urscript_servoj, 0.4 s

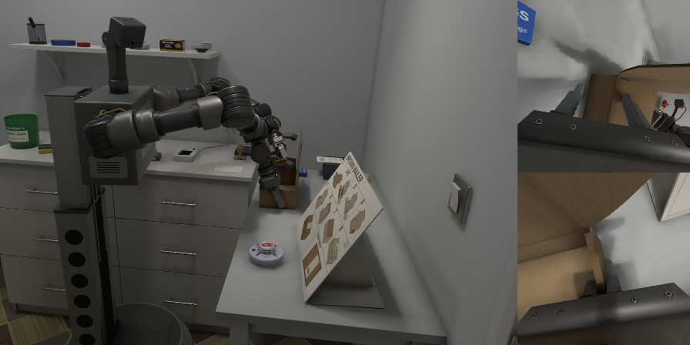R joints 107 2 -124 90 -60 -7 9, 615 -77 23, 41 -8 -91, -19 -98 0, 10. L joints 98 41 -116 85 -20 22 -32, 667 179 76, 30 -70 -64, -13 -70 70, 69. Torso joints 722. Base. Camera 415 -1417 628, 8 94 -34, 100 -7 4
servoj([1.8674, 0.0299, -2.1670, 1.5778, -1.0516, -0.1283, 0.1576]) # right
rq_move(233) # right
servoj([1.7038, 0.7082, -2.0180, 1.4802, -0.3555, 0.3910, -0.5615]) # left
rq_move(94) # left
set_torso([0.722])
set_base([0.000, 0.000, 0.0000])

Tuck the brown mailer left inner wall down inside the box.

servoj([1.8615, 0.0232, -2.1746, 1.5810, -1.0526, -0.1513, 0.1688]) # right
rq_move(239) # right
servoj([1.7632, 0.6108, -2.0224, 1.5604, -0.4577, 0.2279, -0.5107]) # left
rq_move(129) # left
set_base([0.000, 0.000, -0.0003])
